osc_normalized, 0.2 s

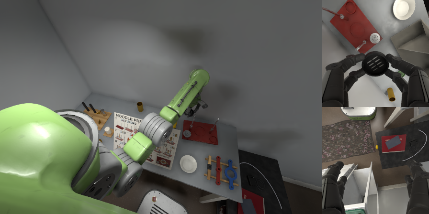R 207 -561 262, 0 0 -100, 100 1 0, 126, tips 18 -74 147, 18 74 147, -18 74 147, -18 -74 147. L 593 99 278, 0 0 -100, -91 41 0, 40, tips 19 28 146, 18 -28 146, -18 -28 146, -18 28 146. Base. Head 28 50. Camera 102 35 881, 56 30 -77, 47 -88 0

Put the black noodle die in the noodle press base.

[0.000, 0.000, 0.000, 0.000, 0.000, 0.000, -1.00, 0.000, 0.000, 0.000, 0.000, 0.000, 0.000, 0.000, 0.000, 0.000, 0.000, 0.000, 0.000, 0.000, 0.000, 0.000, 0.000, 0.000, 0.000, 0.60, 0.000, 0.000, 0.000, 0.000, 0.000, 0.000, 0.000, 0.000, 0.000, 0.000, 0.000, 0.000, 0.093, -0.306, -0.040, 0.000, 0.000]
